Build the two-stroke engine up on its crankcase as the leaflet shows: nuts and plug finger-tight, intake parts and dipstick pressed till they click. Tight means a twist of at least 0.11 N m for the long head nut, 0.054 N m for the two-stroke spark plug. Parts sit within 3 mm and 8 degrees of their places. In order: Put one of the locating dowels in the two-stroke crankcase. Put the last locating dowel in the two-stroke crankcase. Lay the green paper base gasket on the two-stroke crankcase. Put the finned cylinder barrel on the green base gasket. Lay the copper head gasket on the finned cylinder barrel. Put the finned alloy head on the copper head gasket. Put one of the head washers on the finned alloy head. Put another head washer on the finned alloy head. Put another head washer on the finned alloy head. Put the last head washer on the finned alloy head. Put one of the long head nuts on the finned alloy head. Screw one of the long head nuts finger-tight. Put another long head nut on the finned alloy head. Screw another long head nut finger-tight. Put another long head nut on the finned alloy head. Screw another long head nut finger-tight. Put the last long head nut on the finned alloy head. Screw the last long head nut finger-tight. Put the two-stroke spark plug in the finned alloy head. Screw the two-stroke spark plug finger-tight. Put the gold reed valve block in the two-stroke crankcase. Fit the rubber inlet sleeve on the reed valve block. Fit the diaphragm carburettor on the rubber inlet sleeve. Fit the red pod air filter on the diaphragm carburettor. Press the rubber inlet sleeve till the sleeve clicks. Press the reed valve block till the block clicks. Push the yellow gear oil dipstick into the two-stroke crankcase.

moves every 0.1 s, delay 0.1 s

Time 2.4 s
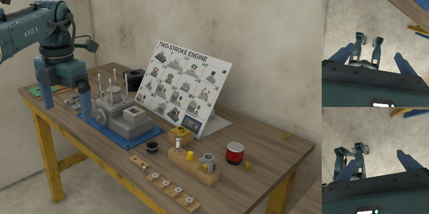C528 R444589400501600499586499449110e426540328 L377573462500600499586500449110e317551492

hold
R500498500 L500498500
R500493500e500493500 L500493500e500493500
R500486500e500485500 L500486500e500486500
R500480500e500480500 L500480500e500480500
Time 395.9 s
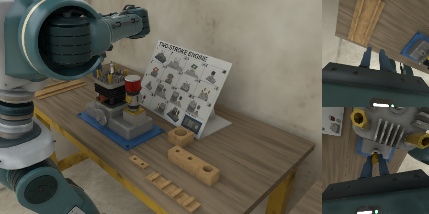C528 R436624532512599495470499405017e477555480 L376599581500600500583500445022e312551543

R499508500
R500513500
R500519500
R500518500
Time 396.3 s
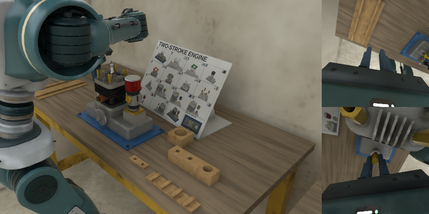C528 R435630532512599495470499405017e476558480 L376599581500600500583500445022e312551543

R500512500
R500506500
hold
hold
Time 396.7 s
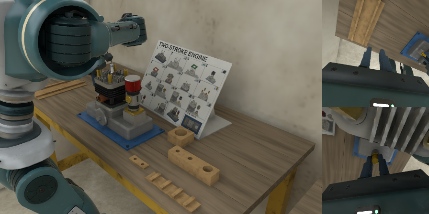C528 R435633532512599495470499405017e475560480 L376599581500600500583500445022e312551543

hold
R500501500
R500502500
R500502500
R500502500
R500503500
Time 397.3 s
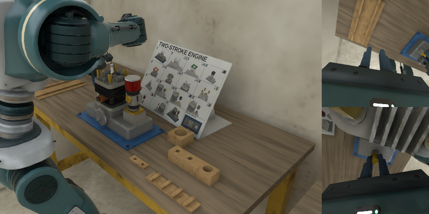C528 R435634532512599495470499405017e475561480 L376599581500600500583500445022e312551543

R500503500
R500504500
hold
R500505500
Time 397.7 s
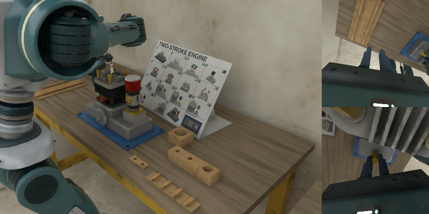C528 R435634532513599495470499405017e475561480 L376599581500600500583500445022e312551543

hold
hold
R500503500
R500501500
R500500500
R500499500
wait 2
R500501500
R500503500
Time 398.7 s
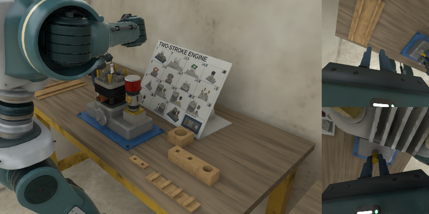C528 R435634532513599495470499405017e475561480 L376599581500600500583500445022e312551543

hold
R500504500500500501515
R500504500500499501509
hold
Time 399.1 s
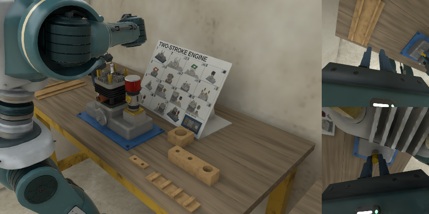C528 R435634532512599495471499404025e475561480 L376599581500600500583500445022e312551543

R501502501500500500500
hold
hold
R499492500
R498481501
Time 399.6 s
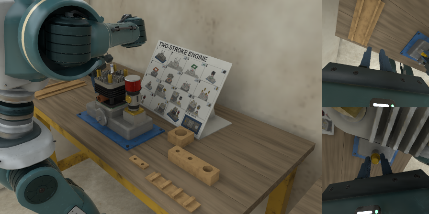C528 R435634532512599495471499404026e475561480 L376599581500600500583500445022e312551543

R496468501e502481502
R496460500e502476502
R498450497e507472499
R501443493500500500540e510470497
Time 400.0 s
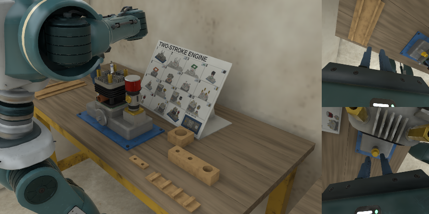C528 R434619532512599495471499404026e477551480 L376598581500600500583500445022e312551543

R505443488500500501540e514470494
R510445483500500501538
R516451475499500501500
R522455469499500501500
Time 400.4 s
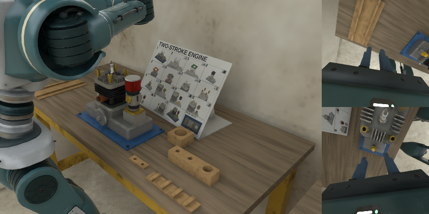C528 R437595526511599496471500404054e486539475 L376599581500600500583499445022e312551543

R528464463500500502500e538478471
R533472458e541473462
R537481454500500502500e541480457
R538488452e541492453
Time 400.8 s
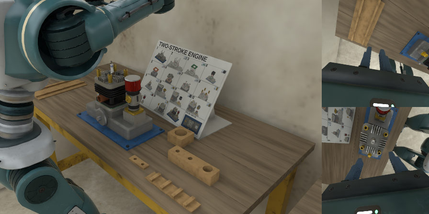C528 R449581510509600497471500404070e503529460 L376599581500600500583499445022e312551543

R540494451499501502500e540501449
R541500451499501502500
R541505452500500502500
R540508452500500502500
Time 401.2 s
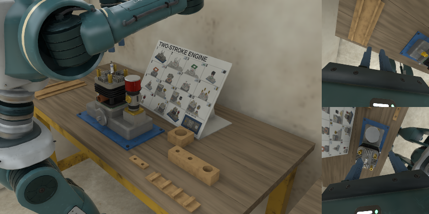C528 R466579489506600498470500404070e519531437 L376599581500600500583499445022e312551543

R540512452499500502500
R541516452499500502500
R539518454500500502500
R539521454
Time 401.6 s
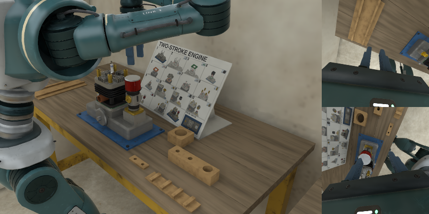C528 R483584469503600499471500404070e526539406 L376599581500600500583499445022e312551543

R538523456500500501500
R538526457500500502500
R533528462
R526528469
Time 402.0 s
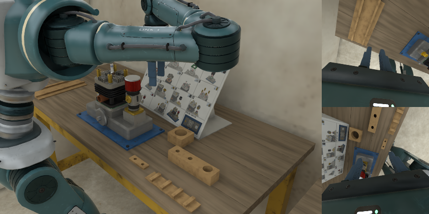C528 R499594450500600500471500404070e520547377 L376599581500600500583499445022e312551543

R517523480
R509517490500500500500
R504509496
hold
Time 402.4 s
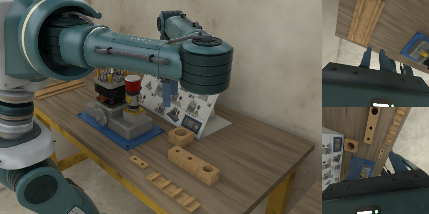C528 R505603443500600500471500404070e516549369 L376599581500600500583500445022e312551543

hold
hold
hold
hold
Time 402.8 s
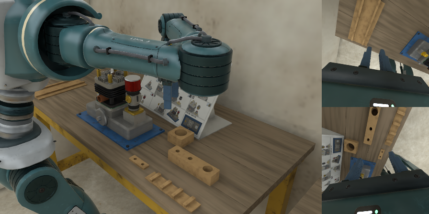C528 R505603443500600499471500404070e516549369 L376599581500600500583500445022e312551543

hold
hold
hold
hold
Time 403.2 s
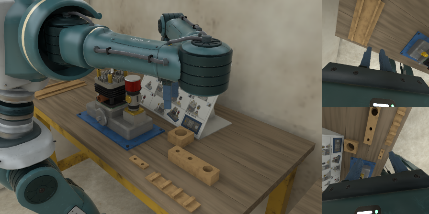C528 R505603443500600499471500404070e516549369 L376599581500600500583500445022e312551543

done
